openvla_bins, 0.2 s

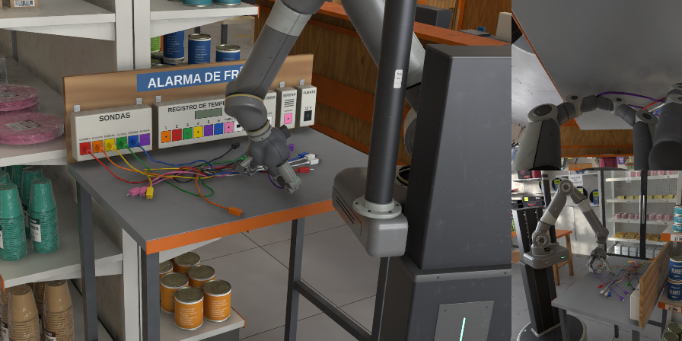R 76 39 1739, 37 72 59, -51 -37 77, 0, tips 0 -10 159, 30 123 159, 0 8 162, -30 126 156. Camera 687, 4 -93 -36

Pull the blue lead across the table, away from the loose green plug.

130 136 127 128 127 127 0 128 128 128 128 128 128 128 128 128 128 128 128
